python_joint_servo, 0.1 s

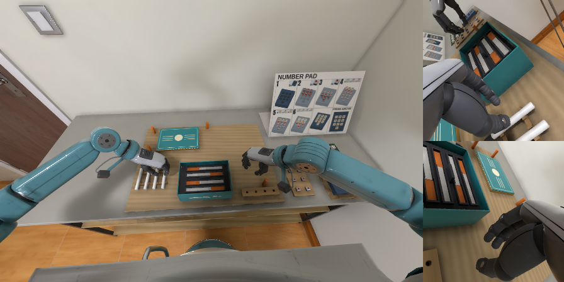R joints 27 54 -44 131 41 -63 20, 381 -171 903, 1 0 -100, 76 65 1, 26, tips 15 26 124, 24 67 126, 6 67 125. L joints 39 48 -47 105 84 -69 -52, 398 174 876, 0 0 -100, 0 100 0, 9, tips 16 -30 125, 16 -64 126, 6 -43 74. Torso joints 342. Base. Camera 132 -5 1392, 62 -4 -78, -6 -100 0
right.servo_j([0.464, 0.949, -0.765, 2.293, 0.717, -1.108, 0.345])
right.gripper.move(0.026)
right.move_thumb(0.015, 0.026, 0.124)
right.move_index(0.024, 0.067, 0.126)
right.move_middle(0.006, 0.067, 0.125)
left.servo_j([0.679, 0.832, -0.829, 1.840, 1.461, -1.211, -0.904])
left.gripper.move(0.009)
left.move_thumb(0.016, -0.030, 0.125)
left.move_index(0.016, -0.064, 0.126)
left.move_middle(0.006, -0.043, 0.074)
torso.move(0.342)
base.move(0.000, 0.000, 0.000)

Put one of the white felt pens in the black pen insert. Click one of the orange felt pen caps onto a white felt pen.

right.servo_j([0.444, 1.135, -0.749, 2.269, 0.974, -0.926, 0.089])
right.move_middle(0.006, 0.068, 0.125)
left.move_thumb(0.015, -0.030, 0.124)
left.move_index(0.015, -0.065, 0.125)
